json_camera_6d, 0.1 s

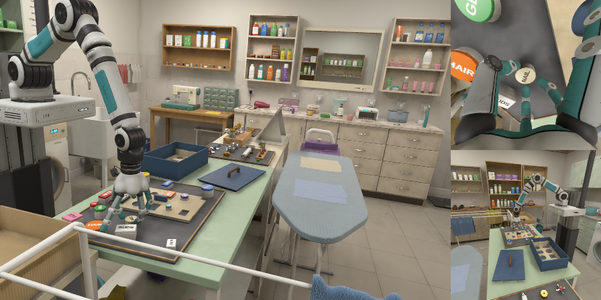R -295 207 972, -7 96 27, 99 9 -7, 44, tips 0 -29 146, 113 -37 129, 18 24 146, -18 24 146, -113 -37 129. Base. Camera 519, 7 -96 -27
{"arm": {"position": [-0.295, 0.207, 0.972], "rotation": [0.095, -0.265, 0.959, 0.993, 0.091, -0.073], "gripper": 0.044, "thumb": [0.000, -0.029, 0.146], "index": [0.113, -0.037, 0.129], "middle": [0.018, 0.024, 0.146], "ring": [-0.018, 0.024, 0.146], "little": [-0.113, -0.037, 0.129]}, "base": [0.000, 0.000, 0.000]}

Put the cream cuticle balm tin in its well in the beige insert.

{"arm": {"position": [-0.294, 0.213, 0.973], "rotation": [0.095, -0.261, 0.961, 0.994, 0.085, -0.075], "gripper": 0.038, "thumb": [0.000, -0.025, 0.145], "index": [0.112, -0.036, 0.129], "middle": [0.016, 0.021, 0.146], "ring": [-0.016, 0.021, 0.145], "little": [-0.112, -0.036, 0.130]}, "base": [0.000, 0.000, 0.000]}
